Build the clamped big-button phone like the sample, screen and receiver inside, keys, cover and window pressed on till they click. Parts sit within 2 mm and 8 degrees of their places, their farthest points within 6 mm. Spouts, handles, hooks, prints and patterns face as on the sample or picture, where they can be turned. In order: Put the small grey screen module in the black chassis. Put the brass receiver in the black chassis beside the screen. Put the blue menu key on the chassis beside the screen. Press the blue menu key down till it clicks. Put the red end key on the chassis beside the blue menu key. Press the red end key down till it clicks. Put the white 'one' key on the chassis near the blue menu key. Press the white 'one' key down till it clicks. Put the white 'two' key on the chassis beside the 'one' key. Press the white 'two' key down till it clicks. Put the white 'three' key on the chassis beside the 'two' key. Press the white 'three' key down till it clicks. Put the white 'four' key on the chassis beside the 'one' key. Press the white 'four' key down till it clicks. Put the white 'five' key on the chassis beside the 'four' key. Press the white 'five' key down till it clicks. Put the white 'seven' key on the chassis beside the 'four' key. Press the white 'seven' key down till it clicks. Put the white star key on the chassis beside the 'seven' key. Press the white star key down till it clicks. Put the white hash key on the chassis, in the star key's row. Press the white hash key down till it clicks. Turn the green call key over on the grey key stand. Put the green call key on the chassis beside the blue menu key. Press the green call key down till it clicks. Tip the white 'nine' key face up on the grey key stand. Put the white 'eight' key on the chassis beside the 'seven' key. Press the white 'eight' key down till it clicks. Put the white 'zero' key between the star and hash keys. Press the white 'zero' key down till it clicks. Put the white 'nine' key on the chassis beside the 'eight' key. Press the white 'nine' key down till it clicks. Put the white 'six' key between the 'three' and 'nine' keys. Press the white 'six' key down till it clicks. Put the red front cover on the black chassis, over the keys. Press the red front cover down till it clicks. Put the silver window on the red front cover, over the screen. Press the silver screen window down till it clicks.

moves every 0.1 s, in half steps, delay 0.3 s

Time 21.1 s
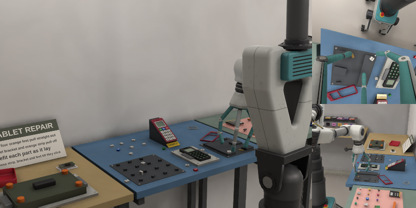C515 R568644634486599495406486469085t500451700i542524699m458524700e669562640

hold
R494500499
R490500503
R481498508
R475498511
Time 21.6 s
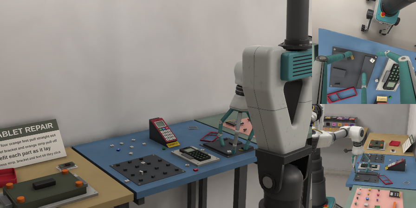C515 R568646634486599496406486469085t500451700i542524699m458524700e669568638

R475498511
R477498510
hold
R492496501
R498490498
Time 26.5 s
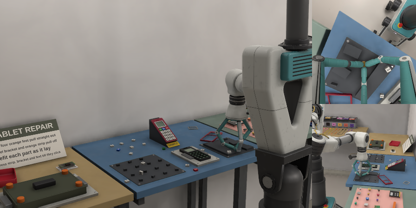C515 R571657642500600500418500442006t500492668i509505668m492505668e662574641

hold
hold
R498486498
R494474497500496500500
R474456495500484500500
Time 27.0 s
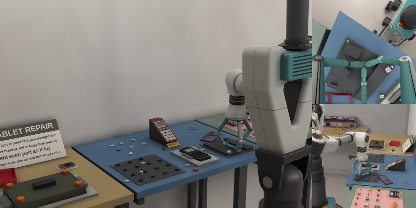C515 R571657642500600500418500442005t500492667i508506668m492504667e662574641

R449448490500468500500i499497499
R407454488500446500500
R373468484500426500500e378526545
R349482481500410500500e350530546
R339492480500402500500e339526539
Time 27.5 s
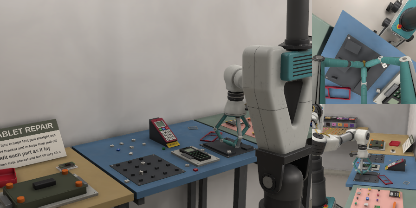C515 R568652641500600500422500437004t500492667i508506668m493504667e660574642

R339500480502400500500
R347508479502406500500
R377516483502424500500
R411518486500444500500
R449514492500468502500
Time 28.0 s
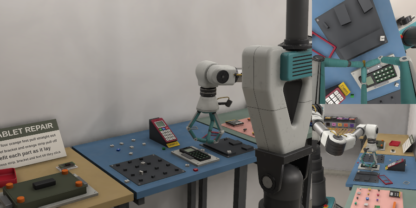C515 R541648638500600499469499405004t500492668i508506668m493504667e631580650

R474506495500484502500
hold
Rm501501500
hold
hold
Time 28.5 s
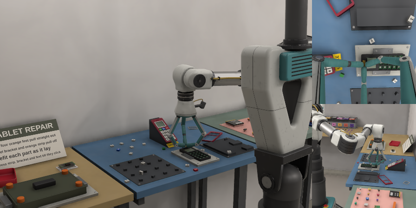C515 R523651636501600499507499400004t500492668i508506668m493504667e613582651

R498502496502500500500m500499499
R496506496
R496508496
hold
hold
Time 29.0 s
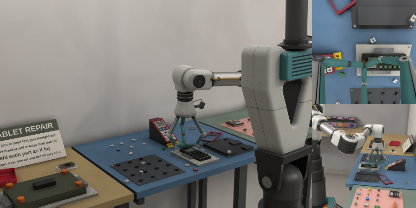C515 R523652636500600500507500400004t500492668i508506668m494504667e613582651

R500500498
Rt500501500i500499500
Rt500499500i501500500m499500500
Rt500498500i501501500m499501500
Rt500497500i502501500m498502500
Rt500493500i505503500m494504501
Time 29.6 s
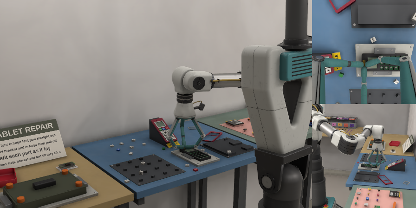C515 R522653636500600500507500400004t500492668i508506668m493504666e613583651

Ri504502500
hold
hold
Rm499500500
hold
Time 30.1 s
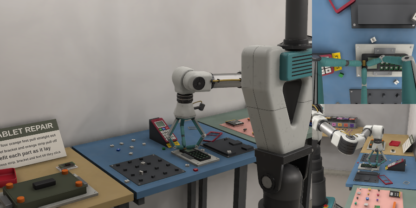C515 R522653636500600500507500400016t500485668i513508668m488507667e613583651

hold
R498494498
R496492498500502500500t500499500i502500500m499501500
R486484498500506500500
R468478500500512500500
R437476503500524500500
R405478508500536500500
R378486511500548500500
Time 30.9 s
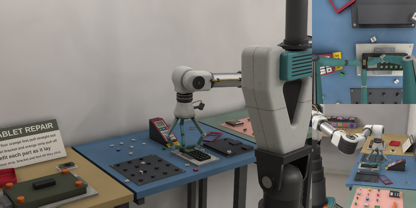C515 R522652636500600500506500400020t500483668i515508668m486508667e612583651

R362490513502554500500
R356494512502556500500
R356496512502558500500
R356498512502558502500
R356500512502558502500
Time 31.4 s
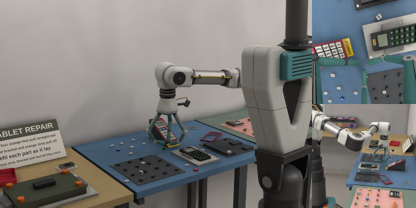C515 R504649638500600499482500402021t500483668i515508668m486509667e594583648

R360508513502556502500
R370514512502552502500
R396520509502542502500
R425520506502530502500
R457514503
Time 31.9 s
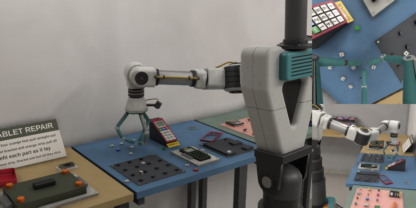C515 R475649641501600499446500416021t500483668i515508668m486509667e567581637

hold
hold
R500498500502502500500
hold
hold
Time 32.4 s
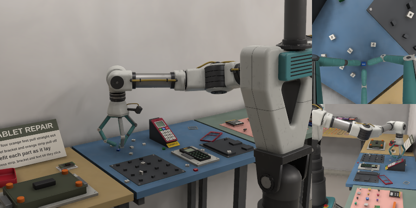C515 R460653642500600499430500429021t500483668i515508668m486509667e551579626

R498504498
R498510498
R496514498
R496514498
R498512498
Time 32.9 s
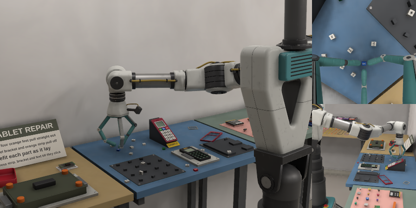C515 R460653642500600500429500429021t500483668i515508668m486509667e551579626

R500510496
hold
hold
hold
R500498498t500503500i497499500m502498500
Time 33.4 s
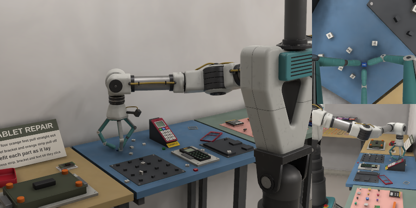C515 R460656643500600500429500429021t500483668i515508668m486509667e550580624

Rt500505500i495498500m504497500
Rt500505500i495498500
Rt500505500i495497500m504498500
Rt500505500i495497500m504498500
Rt500500499i500499499m504498500
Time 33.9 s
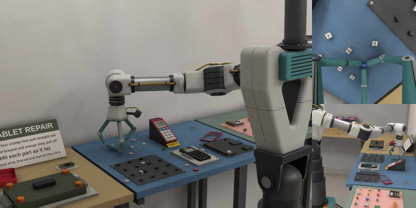C515 R460657643500600500429500429014t500487668i512507668m488507667e550580624

Rt500502498i498498497m502499498
Ri497499497
Ri497499499
Rm501499499
hold
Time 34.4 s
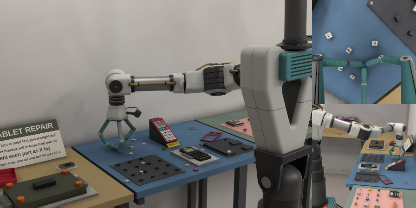C515 R460656643500600500429500429009t500490667i510506667m491505667e550580624

hold
R500486496500498500500
R504474496500494500500e505486511
R523460492500478500500e527484531
R546454487500456500500
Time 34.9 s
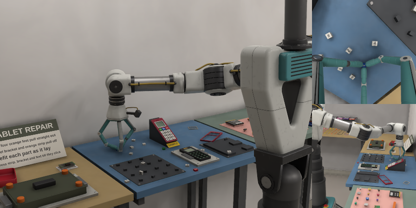C515 R460656642500600500430500429009t500490667i510506668m490505667e550580624

R577462480500428500500
R601476475500404500500
R618490471500386498500
R624496467500378498500
R627498466498376498500e616500559
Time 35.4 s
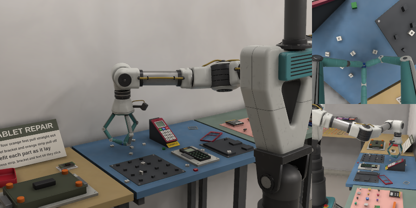C515 R467650641500600500450500413009t500490667i510506668m490505667e557578631

R629498464498376498500e615492553
R628498466498374498500e616486547
R628498466498374498500e612484540
R629498464498374498500
R627498466498374498500
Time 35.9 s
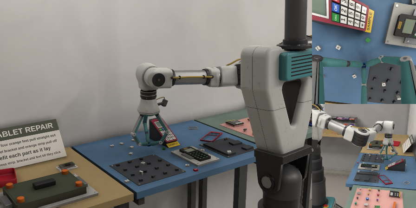C515 R491649635499600501530501405009t500490667i510506668m490505667e581580645

R627498466500374498500
R622498467500378498500
R608498472500394498500
R585498477498414498500
R554504484498444498500
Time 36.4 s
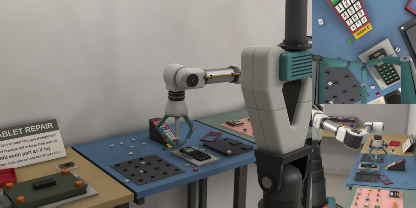C515 R517649629500600501592501460009t500490667i510506668m490505667e603576652

R529510489
R511510493500488498500
hold
hold
hold
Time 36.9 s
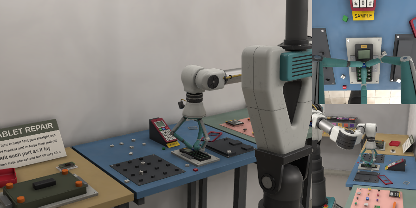C515 R531650626500600500600500506009t500490667i510506668m490505667e617574653

hold
R498502500
R498506502
R498508502
R498506500
hold
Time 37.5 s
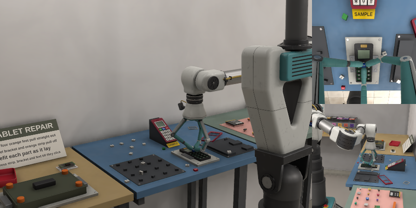C515 R531651626501600500600499507009t500490667i510506668m490505667e617575653

Ri499498499m501499500
Rt500501500i500499500
Rt500499500i501500500m500500499
Rt500498500i501501500m499501499
Rt500497500i502502500m498501500
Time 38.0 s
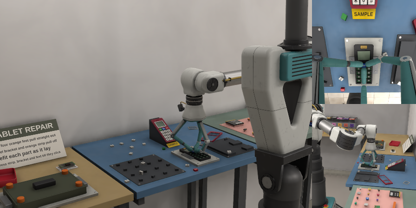C515 R530652626501600500600499507009t500490667i510506668m490505667e617575653

Rt500496500i503502500m497502500
Rt500496500
Rm498501500
hold
hold
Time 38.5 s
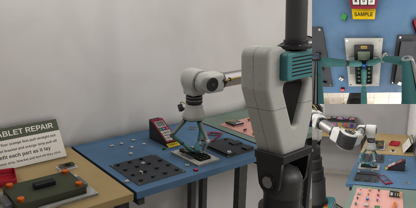C515 R530652626501600500600499507015t500486667i512507668m488507667e617575653

R500492498
R500488496t500502500i497498499m502499500
R503488494t500505500i495497499m504498500
R505492492
Rt500505500i496497500m504498500
R503498494t500505500i496498500m504498500
R500510496i496498500
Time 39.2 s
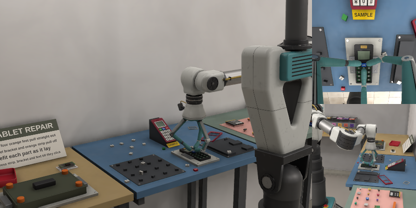C515 R531651626501600500600499507014t500487667i511506667m488507667e617575653

R500522496t500505500i496498500m504498500
R500532496t500505500i496498500m504498500
R500534496i497498500m504498500
R502534498t500502499i496497498m504497498
R504532498t500509494i487491491m513491491
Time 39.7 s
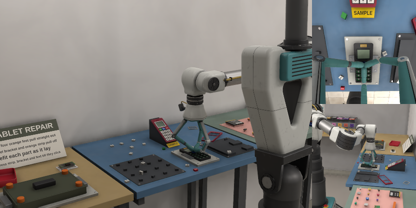C515 R531652626500600500600500507000t500495667i505504667m494504667e618576653

R504530498498500498500t500516489i479486485m521487485
R506528499t500518489i477485484m523486484
Rt500517490
Ri477486486m523486486
R506522497
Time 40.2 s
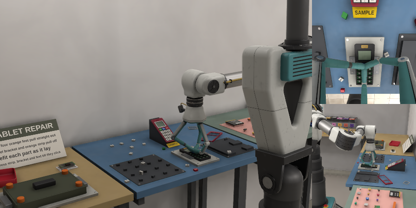C515 R530654626500600501600500507000t500497663i504504663m495504664e617576653

R506502497
R505482494t500516491i478486487
R504472482498508500500t500510495i485490492m515491492
R502468460500520500500t500497500i499499499m501500499
R496472423500540500500t500488503i510506502m491506502
R494486389500556500500t500487503i511506502m490506502
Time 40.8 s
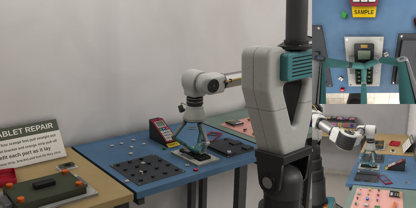C515 R531653626501600500600499507000t500497664i504502665m495502665e618576653

R493500366500568500500
R491510360500572500500t500497501
R495518381500562500500e442546480
R496520411500548500500
R498516447500530500500
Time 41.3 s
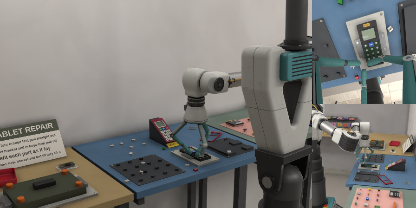C515 R530650606500600500596500471021t500483668i514508667m486508667e609581651

hold
hold
hold
hold
hold
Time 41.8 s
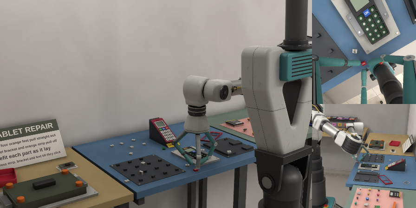C515 R530653595500600500587500451021t500483668i515508667m485508667e603586649

hold
hold
R500500498
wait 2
R498506496
R499510494
R501514492500498500500
R501514494
R500512496
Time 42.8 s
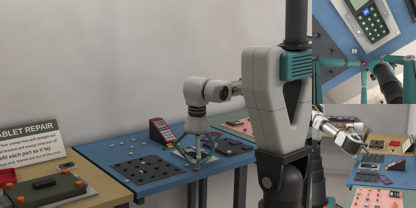C515 R530654595500600500587500451021t500483668i515508667m485508667e603586649

R498510498
hold
hold
R500500496
Rt500503499i498499500m502499500
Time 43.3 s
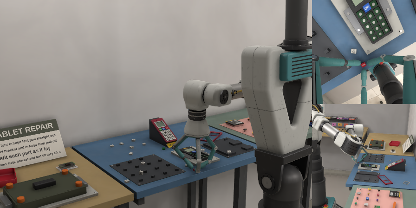C515 R530657594500600500588500452021t500483668i515508667m485508667e603588648

Rt500505499i496498500m504498500
Rt500505500m504498500
Rt500504500i496498500m504498500
Rt500504500i496498500m504498500
Rt500500501i496498500m500500501
Rt500501499i499499499m502499499
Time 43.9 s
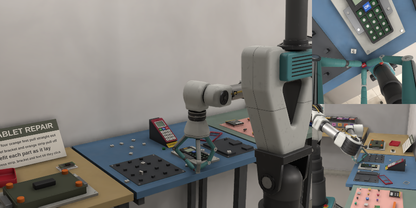C515 R530657594500600500588500452012t500488667i511506667m489506667e603588648

Ri499499499
Rm503499498
hold
hold
R500488502500512500500m502499499
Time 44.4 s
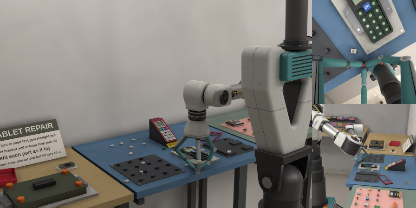C515 R530657594500600500588500452010t500489667i510505667m490506668e603588648

R501476508500528500500
R502456520500554500500
R503444528500578500500
R504450537500598500500
R506464541500610500500
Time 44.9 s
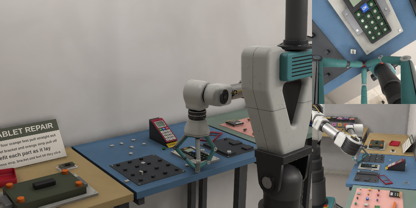C515 R530655595500600500583500445009t500489667i510505667m490506667e604587648

R505482543500616500500
R507492543500620498500
R507496543500620498500
R505496543502620498500
R505498543502620500500
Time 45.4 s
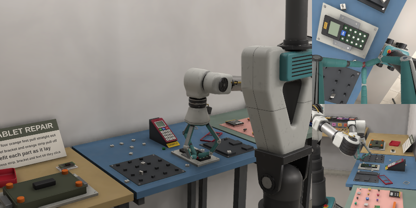C515 R531648603500600500530500405009t500489667i510505667m490506667e610587649

R505498545502620500500
R505498545500620500500e534494502
R505498543500618500500e532484505
R505498543502618500500e530486505
R505500543502618500500e528498501
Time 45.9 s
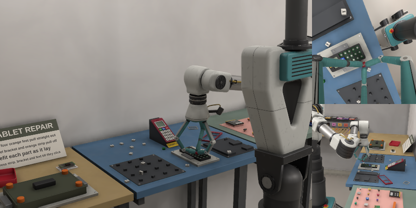C515 R532647612500600500451500413009t500489667i510505667m490506667e615590648

R505498543500620500500
R505500543500620500500
R505502543500616500500
R506510539500610500500
R504516533502588500500
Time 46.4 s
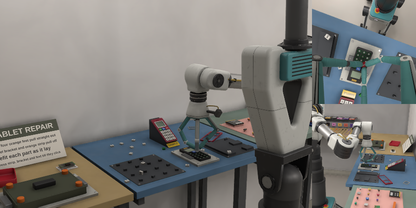C515 R533647621500600500403500476009t500489667i510505667m490506667e619589648

R504518523502566500500
R503514512502538500500
hold
R500502500
hold
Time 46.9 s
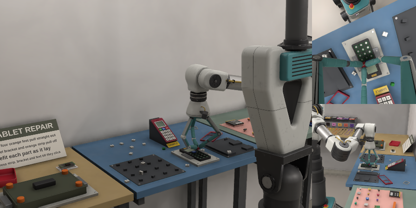C515 R534650627500600500406500535009t500489667i510505667m490506667e622592647

hold
R498502498500502500500
R498506498
R498506498
R498506498
hold
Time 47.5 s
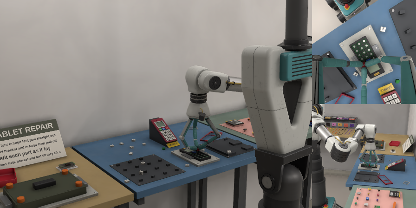C515 R534651628500600501410500543009t500489667i510505667m490506667e622593646

hold
Rm501500500
Rt500499500i501500500m499500500
Rt500498500i501501500m499501500
Rt500497500i502501500m498501500
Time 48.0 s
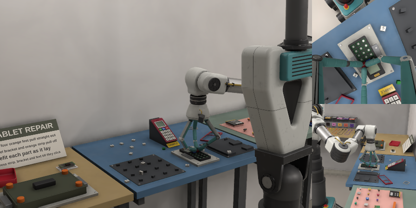C515 R534652628500600500410500544009t500489667i510505667m490506667e622594646

Rt500496500i503502500m497502500
Rt500497501
Rm498501500
Ri501501500
hold
